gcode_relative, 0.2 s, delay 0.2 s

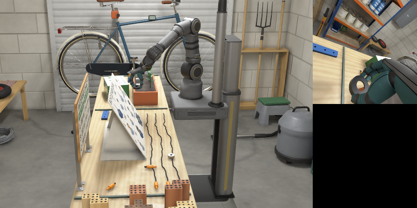R 381 157 154, -1 0 -100, 77 -64 -1, 37, tips 13 14 104, 21 64 105, 5 64 105. Base. Camera 388 2122 766, -5 -94 -34, -100 6 0

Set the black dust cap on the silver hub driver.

G91 G1 X16.0 Y-50.0 Z-0.2 A0.0 B0.0 C0.0 S22.4
